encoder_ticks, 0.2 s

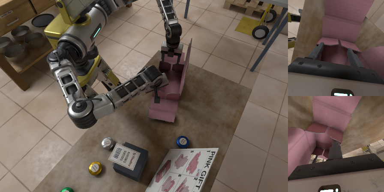R joints 95 48 -94 103 -74 70 -72, 448 -125 117, 2 40 -92, -83 -51 -24, 0. L joints 113 23 -123 91 -68 68 -32, 472 110 82, 0 0 -100, 100 2 0, 76. Torso joints 381. Base. Camera 552 -661 846, -17 54 -82, 96 27 -2
3125,2596,983,3219,1209,2842,1229,0,3333,2313,644,3083,1280,2819,1681,76,381,0,0,2048

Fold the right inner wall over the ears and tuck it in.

3096,2645,1017,3154,1239,2882,938,0,3319,2310,636,3083,1270,2802,1686,76,381,0,0,2048
